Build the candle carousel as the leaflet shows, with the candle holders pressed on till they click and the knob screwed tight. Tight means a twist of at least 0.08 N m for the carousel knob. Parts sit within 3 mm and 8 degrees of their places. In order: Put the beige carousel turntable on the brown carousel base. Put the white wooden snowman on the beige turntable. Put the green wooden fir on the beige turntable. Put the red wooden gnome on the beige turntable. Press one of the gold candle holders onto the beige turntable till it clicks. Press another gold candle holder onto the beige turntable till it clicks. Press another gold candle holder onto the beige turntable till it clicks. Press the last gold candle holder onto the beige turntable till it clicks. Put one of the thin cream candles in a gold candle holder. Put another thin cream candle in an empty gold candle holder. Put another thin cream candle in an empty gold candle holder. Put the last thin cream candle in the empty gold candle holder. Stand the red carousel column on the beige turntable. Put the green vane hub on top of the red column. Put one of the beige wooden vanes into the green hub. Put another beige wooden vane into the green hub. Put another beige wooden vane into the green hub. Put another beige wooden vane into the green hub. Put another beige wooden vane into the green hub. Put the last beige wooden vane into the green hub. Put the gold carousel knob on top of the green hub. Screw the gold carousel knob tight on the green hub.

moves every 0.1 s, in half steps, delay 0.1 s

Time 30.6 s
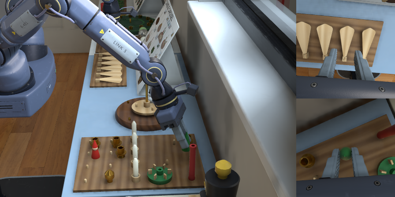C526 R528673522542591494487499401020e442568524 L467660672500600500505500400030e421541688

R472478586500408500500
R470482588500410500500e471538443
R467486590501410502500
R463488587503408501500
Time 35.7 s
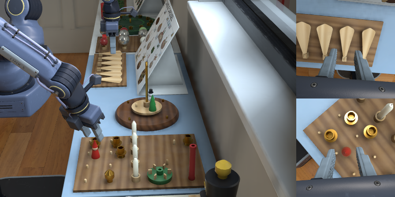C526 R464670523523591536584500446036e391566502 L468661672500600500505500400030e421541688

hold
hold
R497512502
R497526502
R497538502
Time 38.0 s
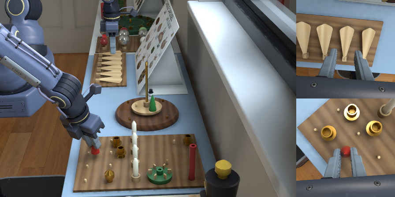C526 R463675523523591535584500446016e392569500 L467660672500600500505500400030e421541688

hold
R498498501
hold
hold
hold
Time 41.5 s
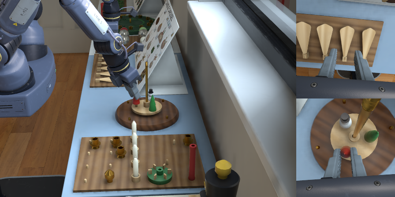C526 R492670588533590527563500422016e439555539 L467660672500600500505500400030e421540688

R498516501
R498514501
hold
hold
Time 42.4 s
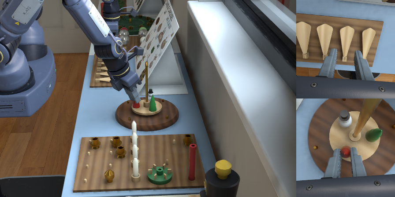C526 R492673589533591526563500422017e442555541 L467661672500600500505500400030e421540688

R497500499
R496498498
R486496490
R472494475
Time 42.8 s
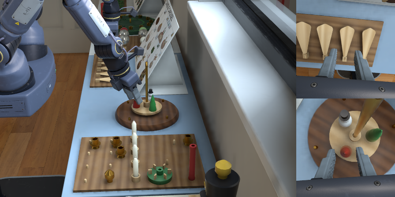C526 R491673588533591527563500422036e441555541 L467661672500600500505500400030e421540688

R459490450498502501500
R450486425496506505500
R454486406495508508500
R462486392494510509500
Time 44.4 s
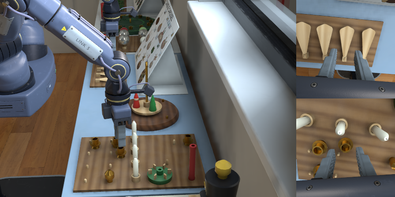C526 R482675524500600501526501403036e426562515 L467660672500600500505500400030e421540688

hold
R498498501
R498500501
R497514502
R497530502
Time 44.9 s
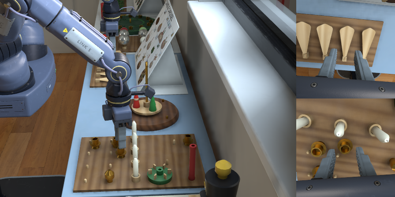C526 R482676523500600500526500403036e426563515 L467660672500600500505500400030e421540688

R497532502
R498526501
R498514501
hold
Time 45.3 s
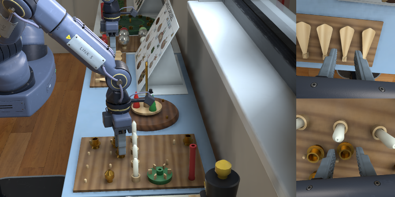C526 R482682524500600500526500403036e429566514 L467660672500600500505500400030e421540688

hold
R498498501500500500476
hold
hold
hold
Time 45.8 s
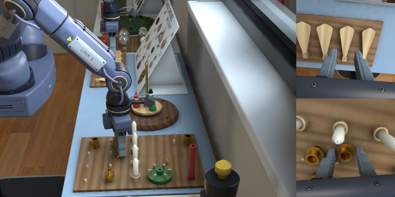C526 R482683524500600500526500403023e429566514 L467660672500600500505500400030e421540688

hold
hold
R498494501
R498482501
R498470501
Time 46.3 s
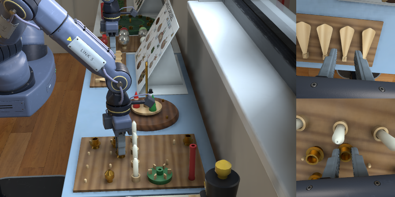C526 R482682524500600500526500403020e429565515 L467660672500600500505500400030e421540688

R498468501
R498472501
R497484502
hold
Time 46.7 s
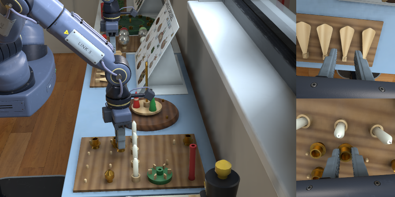C526 R482676524500600500526500403020e426562516 L467660672500600500505500400030e421540688

hold
hold
R501480502
R503460505
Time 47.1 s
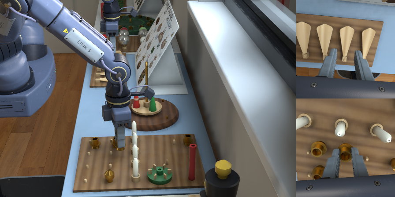C526 R482675524500600500526500403020e426562516 L467661672500600500505500400030e421540688

R508432516
R518416531
R532412553e496474527
R546424575e514488526
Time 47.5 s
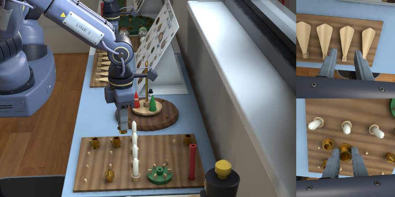C526 R486659530500600500526500403020e423555521 L467660672500600500505500400030e421540688

R555444591e536502527
R564458601e554510529
R564476604e565520532
R562486605e570524539
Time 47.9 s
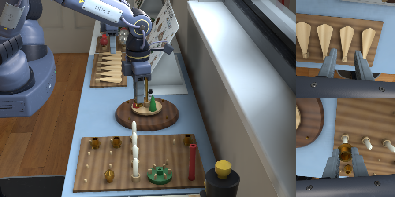C526 R499650550500600500526500403020e432557527 L468660672500600500505500400030e421540688

R560496609e573530544
R555502609e572532549
R546514610e569534556
R539524613e566536562
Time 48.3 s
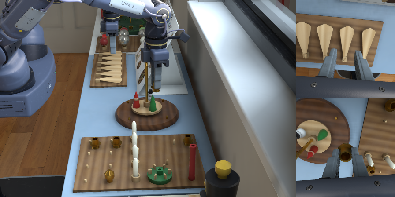C526 R511651573499600500526500403020e447563537 L467661672500600500505500400030e421540688

R528538610e559538562
R517552608e555540564
R507562600e550542560
R500566590e544542558
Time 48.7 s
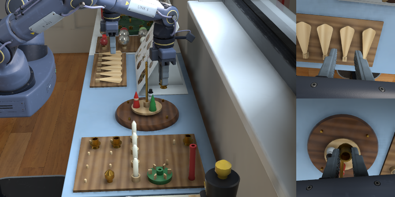C526 R515662595499600500526500403020e459571550 L467660672500600500505500400030e421540688

R498564568e534540547
R498558546e527538535
R499542524e517528520
R498528511e511518510
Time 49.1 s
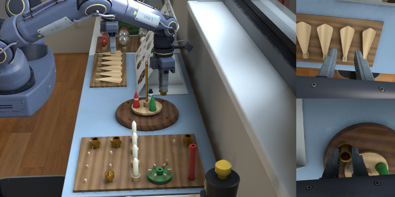C526 R515674606500600500526500404020e465578558 L467661672500600500505500400030e421540688

Re505510504
hold
R499498498
hold
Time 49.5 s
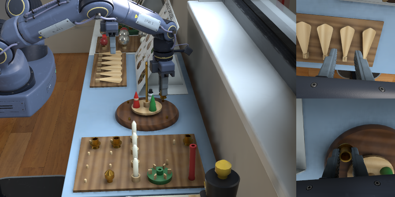C526 R515676606500600500526500404020e465579558 L467660672500600500505500400030e421541688

hold
R497502499
R497506499499502498500
R497514499
R497518499500500500500
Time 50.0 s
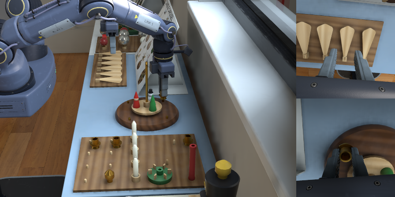C526 R515677606500600500525500403020e465580559 L467661672500600500505500400030e421541688

R498522501
R498522501
R498520501
hold
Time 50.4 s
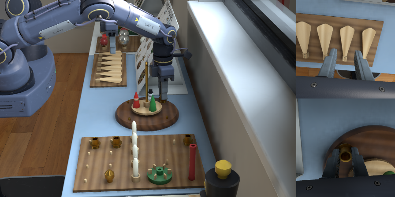C526 R515680606500600500526500403020e466581559 L467660672500600500505500400030e421541688

hold
R497502499
R497496499
R498494501
hold
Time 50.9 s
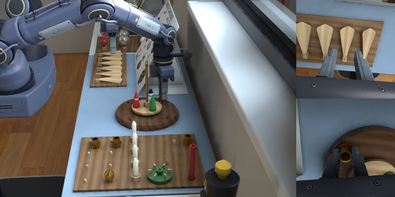C526 R515680606500600500526500403020e466581559 L468661672500600500505500400030e421541688

R498494501
hold
R498494501500500500518
hold
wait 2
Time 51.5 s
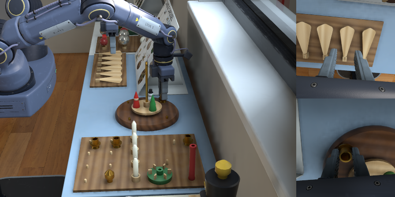C526 R515679606500600500526500403036e466581559 L467660672500600500505500400030e421540688

hold
hold
R499498498
R498482494
R499464487500502500500
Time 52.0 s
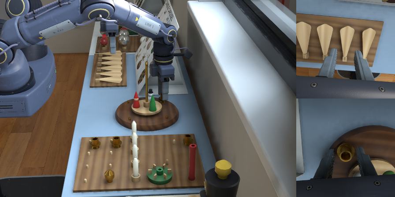C526 R515678606500600500526500403038e466580559 L467661672500600500505500400030e421541688

R502446463500506500500
R505436437500512500500
R510438408500518500500e470468441
R508446393500520500500e466474436
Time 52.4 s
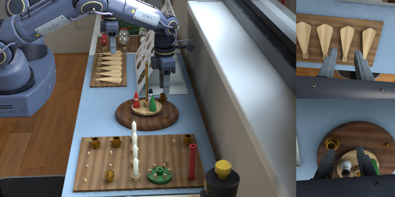C526 R516666594500600500518500402038e460573551 L467660672500600500505500400030e421540688

R496458382500520500500e460472433
R475468386500520500500
R454478390500520500500
R436486396500518500500
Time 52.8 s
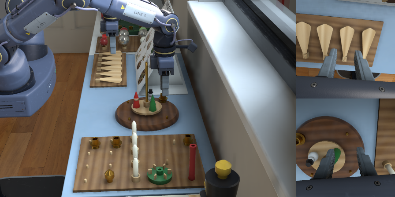C526 R512659570500600500503500400038e450566537 L467661672500600500505500400030e421540688

R424492406500516500500
R414498413498514501500
R407506417498514501500
R405516421500514500500e429470467
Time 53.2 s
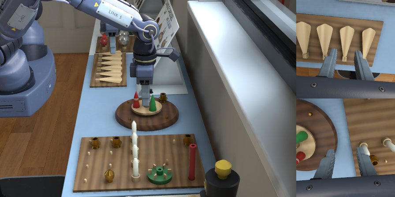C526 R495659551500600500492500400038e434556529 L467661672500600500505500400030e421540688

R416530430500512500500e446484471
R424546437499510503500
R446556456501506502500
R465558475500504500500
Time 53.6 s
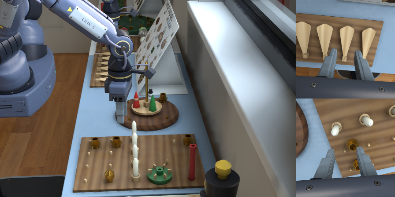C526 R480668539500600500485500401038e426555523 L467660672500600500505500400030e421540688

R484544489
R493530497
R497514499
hold
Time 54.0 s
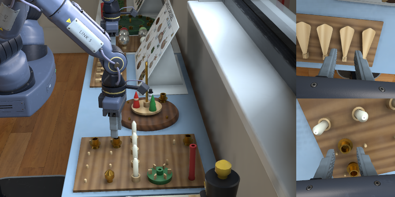C526 R478675537500600500485500401038e428558522 L467661672500600500505500400030e421540688

hold
R498498501500502500500
hold
hold
R498516501
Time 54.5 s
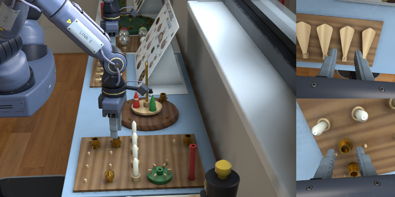C526 R478675537500600500484500401038e429558522 L467660672500600500505500400030e421540688

R497530502
R497534502
R498526501
R498514501
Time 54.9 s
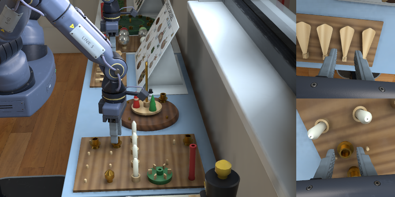C526 R478681537500600500484500401038e432561522 L467660672500600500505500400030e421540688

hold
R498498501
R498498501500500500474
hold
hold
